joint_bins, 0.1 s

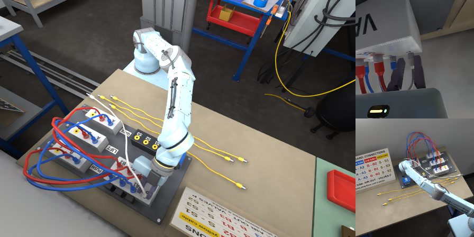R joints -54 66 -52 42 6 56 23, 738 417 79, 70 -7 -71, 10 99 0, 21. Torso joints 413. Camera 833 500 665, -54 -17 -82, -43 90 9

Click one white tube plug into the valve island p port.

123 124 127 136 128 125 129 85 128
